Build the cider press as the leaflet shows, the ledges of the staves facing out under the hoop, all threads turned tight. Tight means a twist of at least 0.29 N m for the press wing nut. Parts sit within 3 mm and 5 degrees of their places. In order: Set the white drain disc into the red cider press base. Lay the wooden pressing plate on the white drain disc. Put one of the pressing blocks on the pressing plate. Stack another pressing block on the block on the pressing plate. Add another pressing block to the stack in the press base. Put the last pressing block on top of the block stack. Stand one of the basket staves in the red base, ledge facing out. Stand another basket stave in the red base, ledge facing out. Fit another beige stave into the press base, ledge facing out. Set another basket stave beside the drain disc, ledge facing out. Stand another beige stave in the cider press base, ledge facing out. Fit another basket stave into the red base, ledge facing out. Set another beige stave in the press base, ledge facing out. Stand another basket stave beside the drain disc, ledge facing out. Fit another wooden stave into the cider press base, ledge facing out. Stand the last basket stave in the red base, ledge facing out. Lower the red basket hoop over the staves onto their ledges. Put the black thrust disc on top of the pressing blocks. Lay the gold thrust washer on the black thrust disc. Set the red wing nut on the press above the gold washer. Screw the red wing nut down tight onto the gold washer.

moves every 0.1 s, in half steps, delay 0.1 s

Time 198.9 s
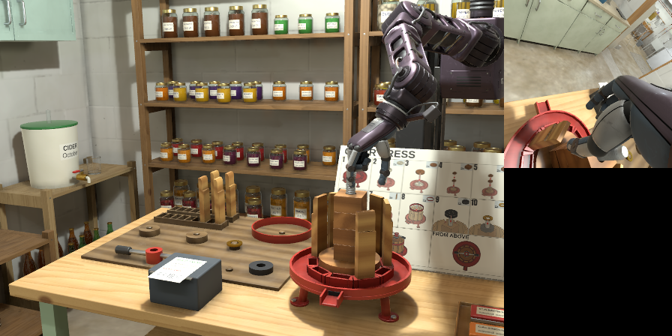C512 R552558499500600501403500477031t513510604i513569605m506537563r492534555l482532550e587486566

hold
B498499496
B492497485
B483493470
R495498504498500499500 B473490454
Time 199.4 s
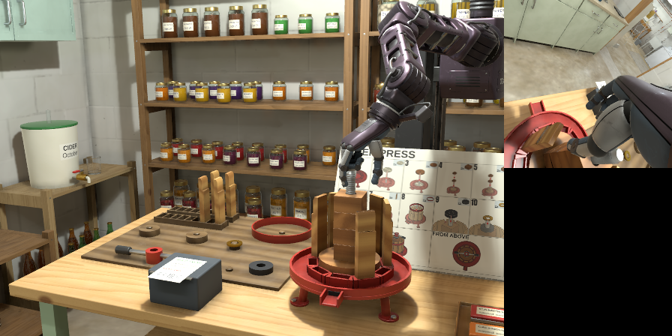C512 R547558502499600502402500480031t513510604i513569605m506537563r492534555l482532550e584486567

B466487441
B461486432
B459486428
B459486429
R508496503 B461486432
